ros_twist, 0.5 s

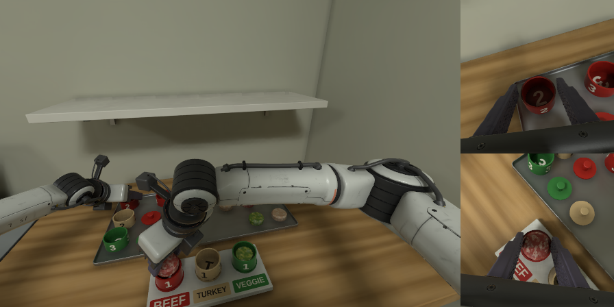R 484 42 78, 33 29 -90, 66 -75 0, 48. L 795 185 46, 75 -16 -64, -21 -98 0, 68. Base. Camera 160 -22 466, 88 -22 -41, -24 -97 0

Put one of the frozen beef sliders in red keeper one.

right_twist: {linear: {x: 0.000, y: 0.000, z: -0.018}, angular: {x: 0.00, y: 0.00, z: 0.00}}
right_gripper: {position: 0.063}
left_twist: {linear: {x: 0.000, y: 0.000, z: -0.012}, angular: {x: 0.00, y: 0.00, z: 0.00}}
left_gripper: {position: 0.057}
cmd_vel: {linear: {x: 0.000, y: 0.000}, angular: {z: 0.000}}
